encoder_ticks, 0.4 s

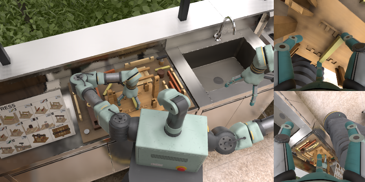R joints 130 67 -91 119 -116 146 40, 331 -338 375, 0 0 -100, -77 64 0, 142, tips 0 -82 147, 71 41 147, -71 41 147. L joints 74 50 -84 127 -141 121 35, 368 238 79, -8 10 -99, 100 -1 -8, 116, tips 0 71 147, 51 -29 147, -58 -34 146. Torso joints 401. Base. Camera -426 81 1352, 57 8 -82, 14 -99 0
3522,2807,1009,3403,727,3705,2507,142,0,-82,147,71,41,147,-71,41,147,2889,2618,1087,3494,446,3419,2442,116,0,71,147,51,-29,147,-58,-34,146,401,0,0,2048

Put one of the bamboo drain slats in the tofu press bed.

3521,2807,1009,3403,727,3705,2507,142,0,-82,147,71,41,147,-71,41,147,2858,2633,1097,3506,432,3387,2460,101,0,68,147,51,-29,147,-54,-28,147,401,0,0,2048
